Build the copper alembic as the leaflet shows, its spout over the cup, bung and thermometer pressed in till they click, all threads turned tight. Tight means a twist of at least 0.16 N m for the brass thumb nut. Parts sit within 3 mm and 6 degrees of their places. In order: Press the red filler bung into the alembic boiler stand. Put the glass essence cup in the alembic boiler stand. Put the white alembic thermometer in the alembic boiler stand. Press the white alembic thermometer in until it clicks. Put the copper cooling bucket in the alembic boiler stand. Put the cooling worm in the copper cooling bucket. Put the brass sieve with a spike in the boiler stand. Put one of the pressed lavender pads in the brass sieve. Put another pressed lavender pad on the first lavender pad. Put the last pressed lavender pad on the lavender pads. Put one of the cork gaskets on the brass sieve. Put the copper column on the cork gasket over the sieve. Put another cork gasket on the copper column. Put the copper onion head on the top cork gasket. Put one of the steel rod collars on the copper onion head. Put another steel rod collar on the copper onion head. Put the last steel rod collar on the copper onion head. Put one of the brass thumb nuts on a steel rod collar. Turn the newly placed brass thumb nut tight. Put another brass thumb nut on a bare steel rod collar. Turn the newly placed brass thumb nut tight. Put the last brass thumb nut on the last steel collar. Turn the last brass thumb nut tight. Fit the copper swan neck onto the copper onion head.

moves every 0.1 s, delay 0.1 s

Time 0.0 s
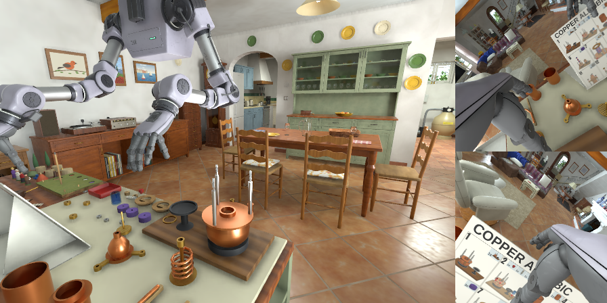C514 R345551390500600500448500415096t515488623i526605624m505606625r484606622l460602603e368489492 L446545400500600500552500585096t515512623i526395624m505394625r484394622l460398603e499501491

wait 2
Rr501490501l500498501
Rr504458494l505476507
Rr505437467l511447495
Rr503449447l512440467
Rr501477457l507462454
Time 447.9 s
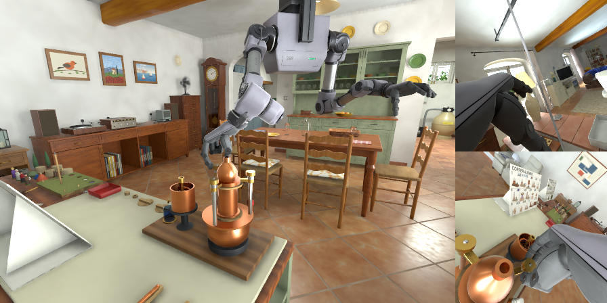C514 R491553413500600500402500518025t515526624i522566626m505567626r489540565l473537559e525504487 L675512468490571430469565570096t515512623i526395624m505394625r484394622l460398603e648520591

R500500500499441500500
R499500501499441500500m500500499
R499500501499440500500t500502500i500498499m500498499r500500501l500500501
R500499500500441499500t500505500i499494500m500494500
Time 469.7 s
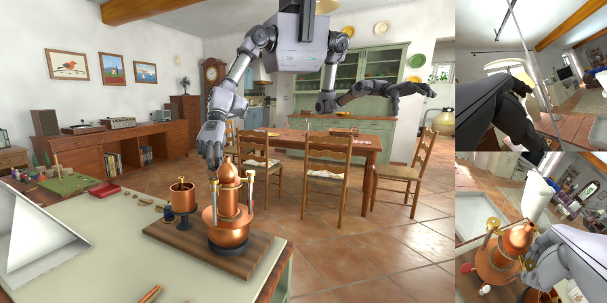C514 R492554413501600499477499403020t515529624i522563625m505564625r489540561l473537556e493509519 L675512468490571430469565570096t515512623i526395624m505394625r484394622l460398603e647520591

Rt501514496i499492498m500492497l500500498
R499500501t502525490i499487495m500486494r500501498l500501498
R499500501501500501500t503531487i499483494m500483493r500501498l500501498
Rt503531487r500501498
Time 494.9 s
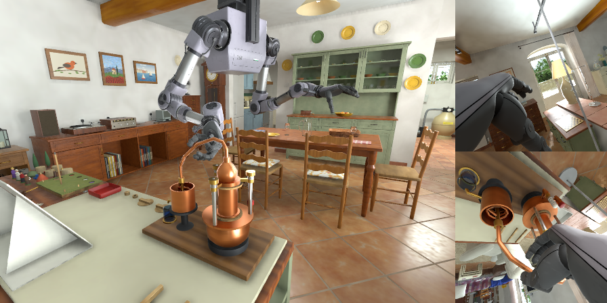C514 R475542422450503414555578471025t515527624i522567626m505567625r489540566l473538559e435509528 L637512518527571435438565544096t515512623i526395624m505394625r484394622l460398603e550520610

R505487534t500497500i500503500m500503500
R500483533t500498500i500502500m500501500
R497480534t500496500i500504500m500504500
R496480534t500499500i500501500m500501500
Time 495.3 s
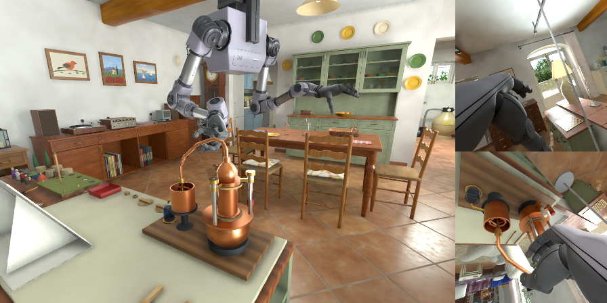C514 R477536436450503414555578471030t515524624i522570626m505569625r489540566l473538559e440505546 L636512518527571435438565544096t515512623i526395624m505394625r484394622l460398603e550520610

R497483529t500496500i500504500m500504500
R498486522m500503500
R499492512t500497500
hold
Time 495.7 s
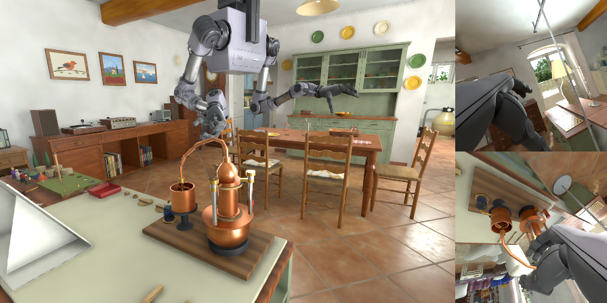C514 R476530446450503414555578471037t515521624i523573626m505573625r489540566l473538559e444499558 L636512518527571435438565544096t515512623i526395624m505394625r484394622l460398603e550520610

R500499500
hold
R500500500
hold
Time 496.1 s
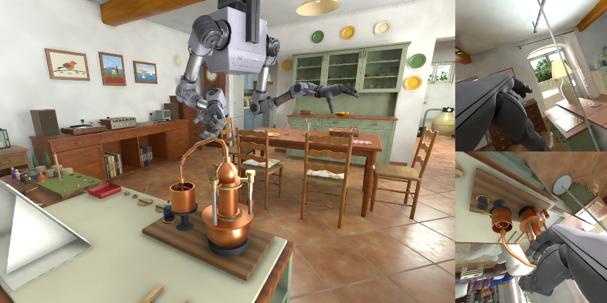C514 R476529447450503414555578471039t515520624i523574626m505574625r489540566l473538559e444498559 L636512518527571435438565544096t515512623i526395624m505394625r484394622l460398603e550520610

hold
hold
hold
hold
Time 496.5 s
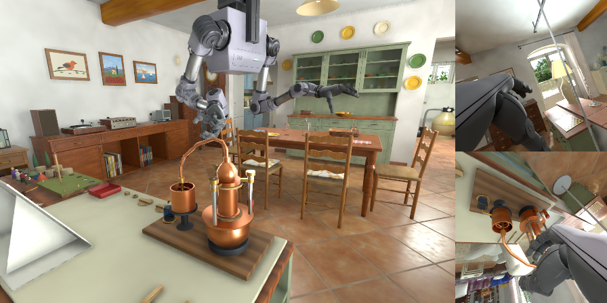C514 R476529447450503414555578470039t515520624i523574626m505574625r489540566l473538559e444498559 L636512518527571435438565544096t515512623i526395624m505394625r484394622l460398603e550520610

hold
hold
hold
hold
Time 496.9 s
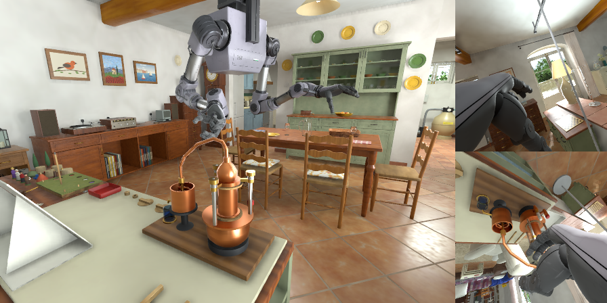C514 R476529447450503414555578470039t515520624i523574626m505574625r489540566l473538559e444498559 L636512518527571435438565544096t515512623i526395624m505394625r484394622l460398603e550520610

done
